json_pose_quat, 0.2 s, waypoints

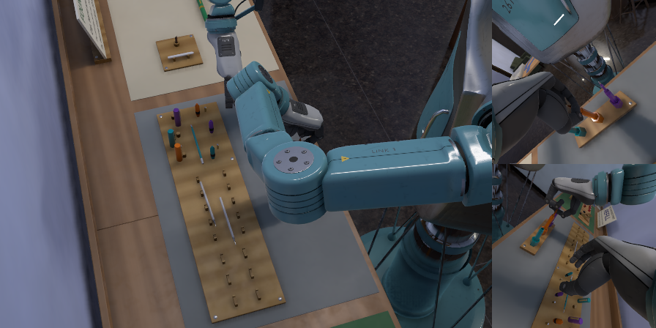R 545 -28 146, 0 0 -100, -37 93 0, 45, tips 15 17 124, 21 77 125, 4 77 125. L 370 60 121, 0 1 -100, 87 50 0, 0, tips 19 -40 106, 20 -49 107, 6 -45 68. Base. Camera 285 791 1097, 15 -55 -82, -96 -27 0
{"right": {"position": [0.545, -0.028, 0.146], "rotation": [0.000, 0.190, -0.982, 0.001], "gripper": 0.045, "thumb": [0.015, 0.017, 0.124], "index": [0.021, 0.077, 0.125], "middle": [0.004, 0.077, 0.125]}, "left": {"position": [0.370, 0.060, 0.121], "rotation": [0.004, -0.502, -0.865, -0.002], "gripper": 0.000, "thumb": [0.019, -0.040, 0.106], "index": [0.020, -0.049, 0.107], "middle": [0.006, -0.045, 0.068]}, "base": [0.000, 0.000, 0.000]}

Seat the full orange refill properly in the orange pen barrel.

{"left": {"rotation": [0.003, -0.502, -0.865, -0.001], "thumb": [0.021, -0.060, 0.092], "index": [0.024, -0.031, 0.092], "middle": [0.006, -0.045, 0.066]}}
